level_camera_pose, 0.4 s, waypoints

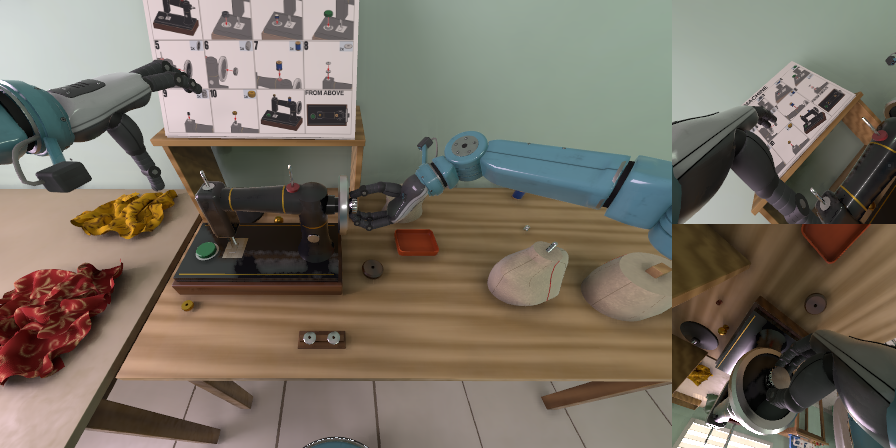R 41 333 381, -100 1 1, 1 98 -21, 30, tips 15 25 124, 24 70 125, 6 69 125. L -236 171 350, 18 81 56, -26 58 -77, 96, tips 15 32 111, 21 -124 111, 4 -125 112. Base. Head 0 46. Camera 539, 0 72 70, 100 0 0
R510583345400501501501598479030t500500500i500500500m500500500 L441543338518581556474558423096t500500500i500500500m500500500 B500500500 E500500

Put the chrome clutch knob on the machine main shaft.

R510583346400501501500554416015t504520494i498490497m500491497 Li500499499
